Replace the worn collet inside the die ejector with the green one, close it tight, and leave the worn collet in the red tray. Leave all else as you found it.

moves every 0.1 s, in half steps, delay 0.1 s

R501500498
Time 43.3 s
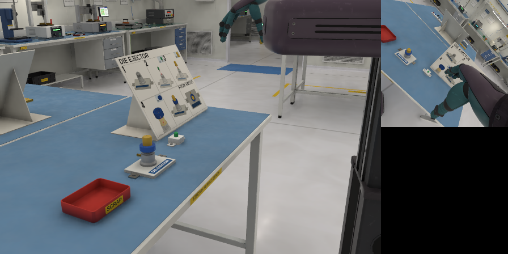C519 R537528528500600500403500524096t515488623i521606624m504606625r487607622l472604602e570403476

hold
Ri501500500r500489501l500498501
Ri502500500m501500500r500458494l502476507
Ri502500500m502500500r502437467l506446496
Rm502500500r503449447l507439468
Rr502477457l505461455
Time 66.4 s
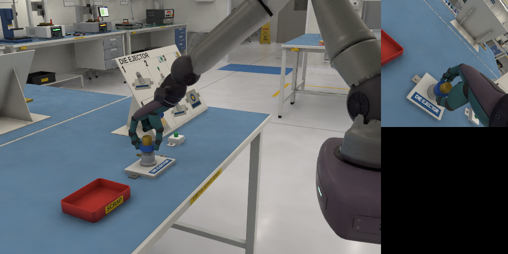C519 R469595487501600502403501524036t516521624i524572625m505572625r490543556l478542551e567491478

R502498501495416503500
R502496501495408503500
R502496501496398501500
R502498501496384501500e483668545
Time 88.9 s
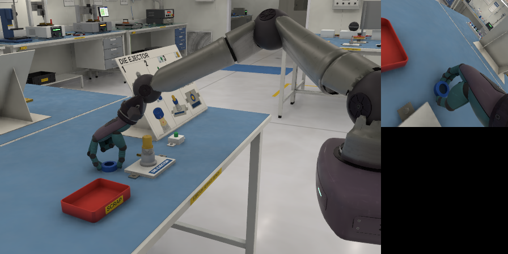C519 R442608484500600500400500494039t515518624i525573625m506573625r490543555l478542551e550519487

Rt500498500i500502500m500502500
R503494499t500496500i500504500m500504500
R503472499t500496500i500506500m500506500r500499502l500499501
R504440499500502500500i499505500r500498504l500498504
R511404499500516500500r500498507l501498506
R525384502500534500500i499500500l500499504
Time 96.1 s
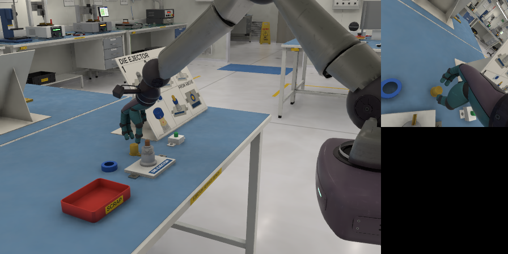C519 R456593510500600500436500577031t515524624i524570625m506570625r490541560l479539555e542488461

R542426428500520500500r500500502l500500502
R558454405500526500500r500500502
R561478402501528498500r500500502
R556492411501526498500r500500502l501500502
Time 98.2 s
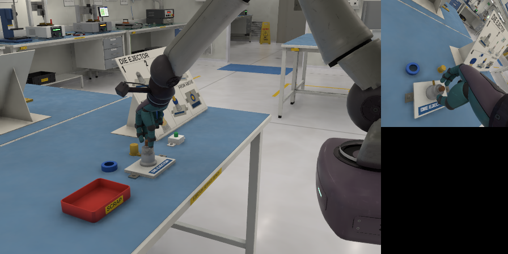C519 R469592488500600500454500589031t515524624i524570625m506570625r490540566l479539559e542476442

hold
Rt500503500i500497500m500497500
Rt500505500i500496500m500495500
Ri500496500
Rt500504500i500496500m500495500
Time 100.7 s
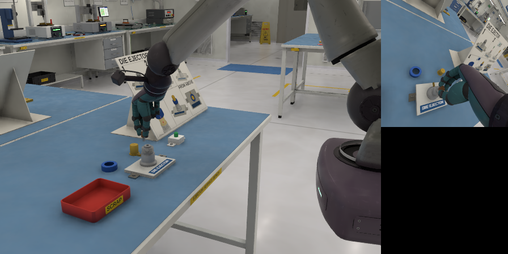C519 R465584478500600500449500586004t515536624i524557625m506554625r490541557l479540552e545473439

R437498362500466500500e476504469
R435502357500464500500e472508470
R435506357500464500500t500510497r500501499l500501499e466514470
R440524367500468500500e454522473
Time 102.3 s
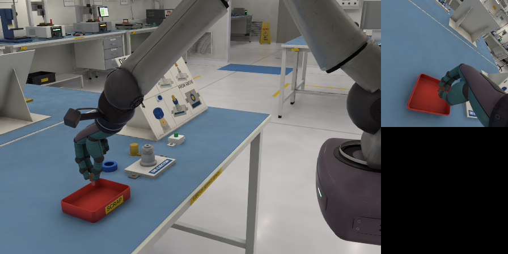C519 R445593437500600500424500564004t515536624i523557625m506554625r490543556l478542551e531479429

R510550501
R506558500
R506550502
R504532501t500509497i498494498m500496498
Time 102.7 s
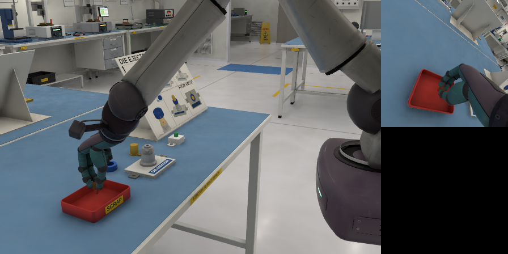C519 R446601437500600500423500564004t515537624i525556625m506555625r490543556l478542551e527483428

Rt500508497
hold
R502500501t501509497i498494498
hold
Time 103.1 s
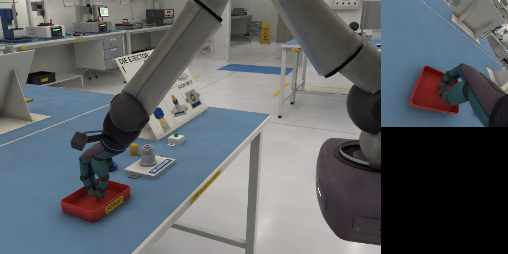C519 R447604437500600500424500564004t515536624i524557625m506555625r490543556l478542551e526484427

hold
Rt501506498i499496499m500498499
Rt500501500i500499500m500499500
Rt500498500i500502500m500502500
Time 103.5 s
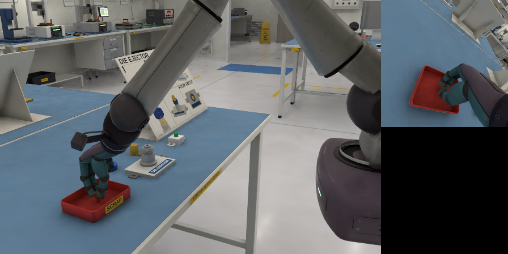C519 R447604437500600500424500564005t515535624i524557626m506555625r490543556l478542551e526484427

R502496501t500496500i500504500m500504500
R502474501t500492500i500508500m500511500r500499501l500499501
R502448501t500491500i500509500m500512500r500499502e527478513
R503428503t500495500r500499505l501498505e541468517
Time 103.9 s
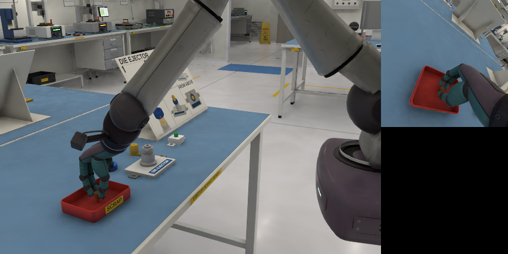C519 R446600437500600500423500564021t515528624i525565625m506564625r490542557l478541551e528482428

R507424511t500498500i499503500m500503500r500499504l501499503
R516442535500504500500r500499507l501499506
R528466564500506500500l500499504
R543486600500510500500r500499505l500499504
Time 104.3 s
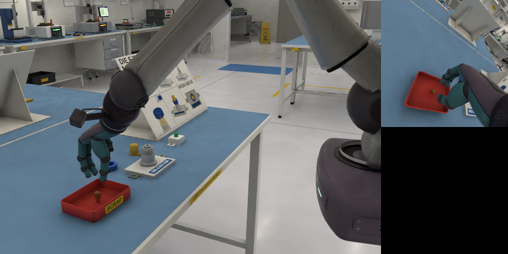C519 R448591440500600500424500565027t515526624i524568625m506568625r490541563l479540557e534477430

R555494629500514500500r500500502
R563496649500520500500e535490547
R567498656500524500500
R567498658500528500500
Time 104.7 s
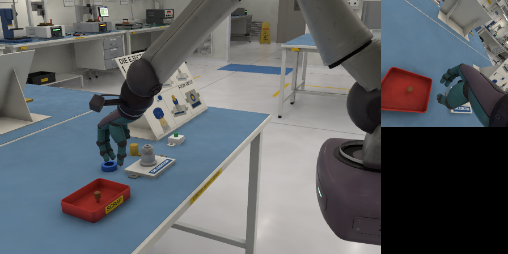C519 R457590464500600500431500573027t515526624i524568625m506568625r490540566l478539559e540475437

R567500658500530500500
R567498658500532500500
R568498659500532500500e524512556
R568498659500532500500e526516561
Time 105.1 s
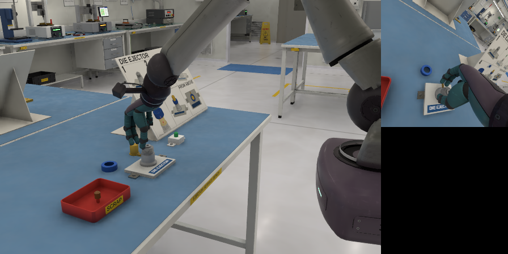C519 R467590486500600500443500582027t515526624i524568625m506568625r490540566l478539559e544476445

R569498657500530500500e527520566
R567498656500526500500e527524567
R566498654502522501500e530528571
R561498642502518501500
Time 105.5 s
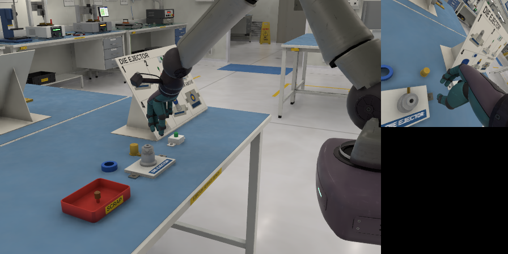C519 R477590512500600499457501590027t515526624i524568625m506567625r490540566l478539559e549479456

R554500625502516501500
R541504593
R530510564500508500500
R518508535
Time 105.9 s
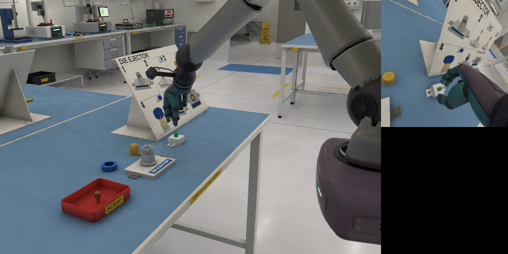C519 R486591532500600500465500593027t515526624i524568625m506567625r490540566l478539559e552484465

hold
hold
R502500501
hold
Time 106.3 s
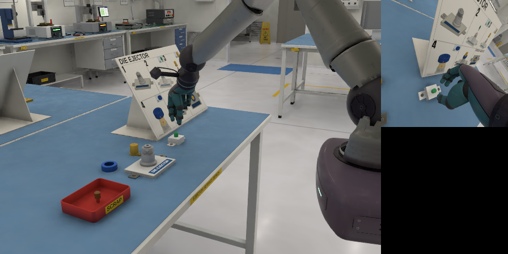C519 R487592535500600500466500594027t515526624i524568625m506567625r490540566l478539559e553485466

hold
R499510497
R497526497
R495546496
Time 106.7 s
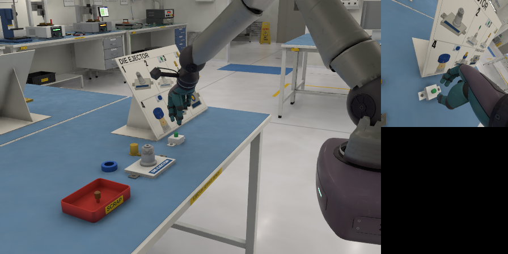C519 R487593535500600500466500594027t515526624i524568625m506567625r490540566l478539559e552486466

R497556497
R499550497
R503536499502500501500
R503520499
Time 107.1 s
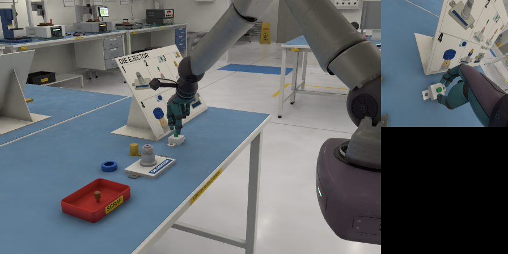C519 R486601535500600500466500594027t515526624i524568625m506567625r490540566l478539559e547489467

hold
hold
hold
hold
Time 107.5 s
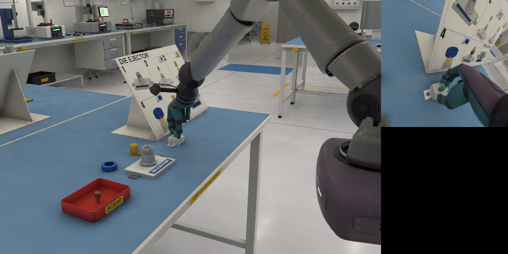C519 R486603535500600500466500594027t515526624i524568625m506567625r490540566l478539559e545490466

hold
hold
R501498498
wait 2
Rt500504500i500495500m500496500
hold
Ri500494500m500496500
Rt500503500i500494500m500496500
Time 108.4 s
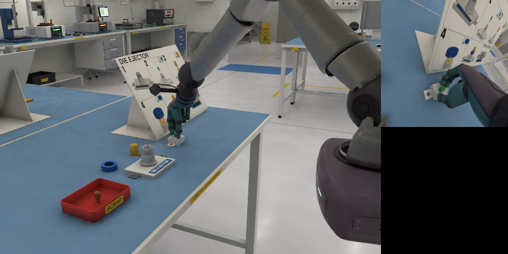C519 R486603535500600500466500594018t515530624i524562626m506563625r490540566l478539559e545490466

Rt500503500i500494500m500496500
Rt500503500i500494499m500496500
Rt500503500i500494499m500496500
Rt500503500i500495500m500496500
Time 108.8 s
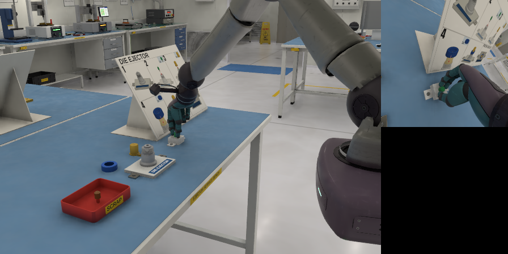C519 R486603535500600500466500594010t515532624i524556625m506559625r490540566l478539559e545490466

Rt500499500i500501500m500496500
Rm500495500
Rm500495500
Rt500504499i499496499m500499499
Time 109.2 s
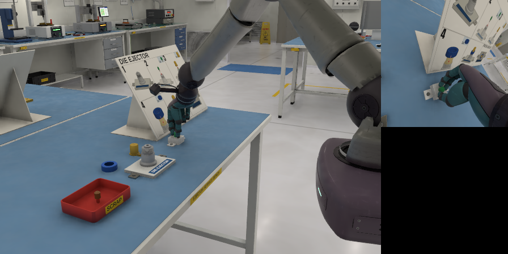C519 R486603535500600500466500594009t515531624i524557625m506554626r490540566l478539559e545490466

Rt501509498i499494499m500499498r500500498l501501498
R501498496r500500497
R501492496t501508498i499494498m500498498l501500497
R501478498t501509498i499493498m500497499r500500497l500500498e518492504
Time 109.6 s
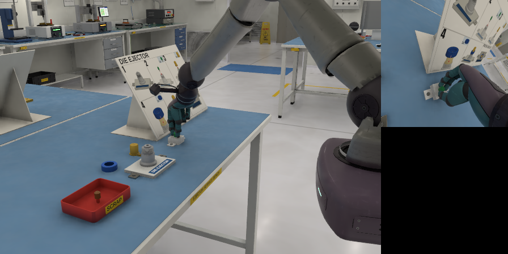C519 R486603535500600500466500594006t515534624i524556626m506555624r490540563l479540557e545490466

R501452496m500496498r500500497l500500498
R500422494r500500497l500500498
R495406477500498500500i498493497r500500497l500501498
R484406451500496500500t502509497m499497499l500501498
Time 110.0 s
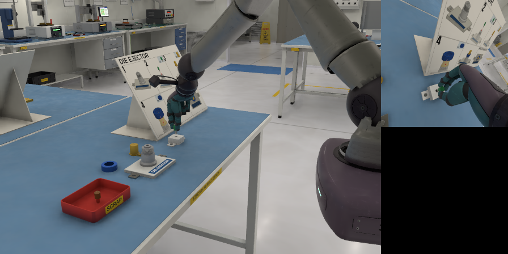C519 R486593534500600500466499594005t515534624i525555626m507554624r490540560l479540554e551485465

R473426415500494500500r500501497l500501498
R458454381500492500500e499456439
R450478356500490500500m500498499l500501498
R445492344498488499500i498492497r499501499
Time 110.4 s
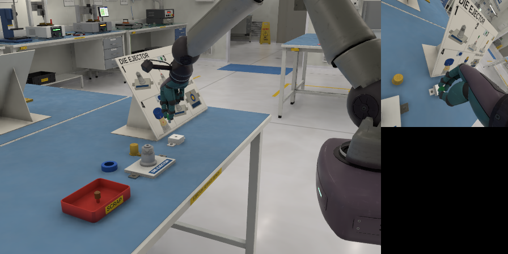C519 R480584517500600501462499593005t515535624i524555626m506553624r490541557l478541552e552477455

R447496346498486499500
R451498358500488500500
R462502385500492500500r500501499e480488458
R473508415500494500500e481496473
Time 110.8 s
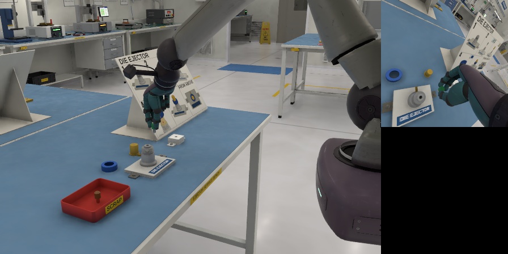C519 R471583494500600501456499590005t515535624i525555626m506554624r490542556l478542551e548473444

R483518448
R493522475
R499522489
Rm500499500
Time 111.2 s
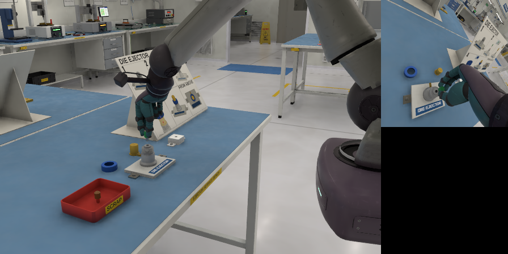C519 R469587488500600500455500589005t515535624i525555626m506554624r490543556l478542551e545474443

hold
hold
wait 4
R501498503
hold
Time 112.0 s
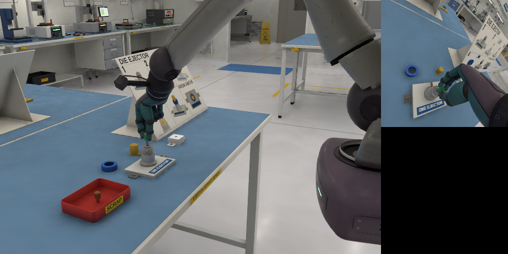C519 R469587487500600500455500589005t515535624i525555626m506554625r490543556l478542551e545474443

Ri497491497m500499500
hold
hold
R503500499
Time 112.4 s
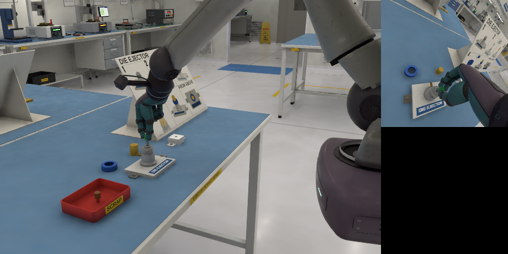C519 R469587488500600500455500589005t515535624i524555626m506554625r490543556l478542551e545474443

R502502501
R502504501
R502506501
R502506501
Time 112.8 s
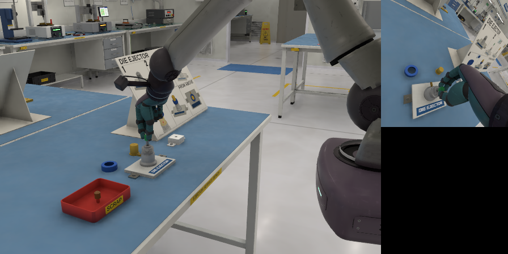C519 R469588488500600500455500589005t515534624i524555626m506554625r490543556l478542551e544475443

R503506499
R503506499
R503506499
R502506501
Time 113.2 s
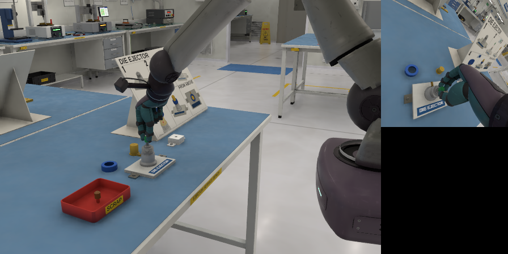C519 R469589488500600500455500589005t515534624i524555626m506554625r490543556l478542551e543475443

R502508501
R502508501
R502508501
R502508501
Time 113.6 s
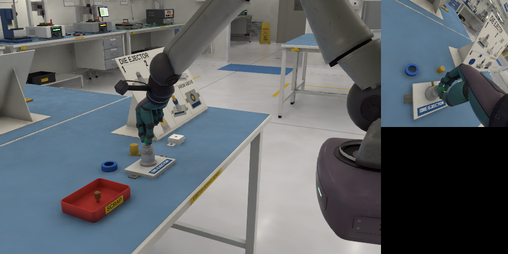C519 R469591488500600500455500589005t515534624i524555626m506554625r490543556l478542551e543476443

R502508501
R502508501
hold
Rt503510497i498490496
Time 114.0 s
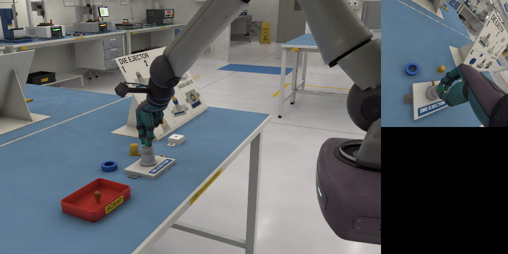C519 R469592488500600500455500589005t515534624i524555626m506554625r490543556l478542551e542476443

Rt503512497
Rt504514496i498489495m500499499
Rm500498499
R502498501
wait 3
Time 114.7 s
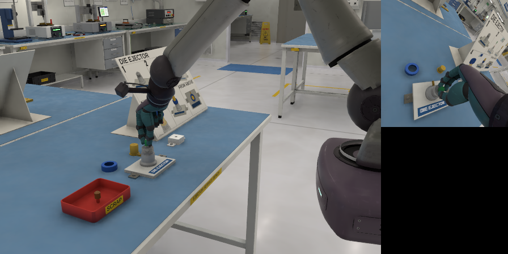C519 R469592488500600500455500589004t515534624i524555625m506553625r490543556l478542551e542476443

R500500500t503512496i497491496m500499499
R501502498t501505499i499496499m500499500
Rt500499500i500501500m500501500
R503498499t500497500i501503500m500503500
